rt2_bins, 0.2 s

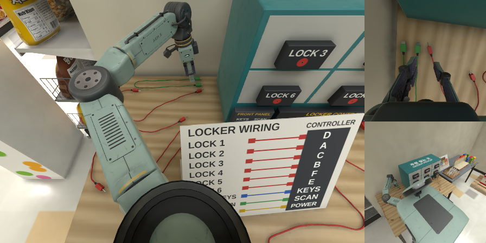R 836 -40 92, 1 -22 -98, -99 -11 1, 40. Base. Head 0 53. Camera 230 0 560, 60 0 -80, 0 -100 0

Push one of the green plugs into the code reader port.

0 143 115 117 126 129 119 170 128 128 128 128 128
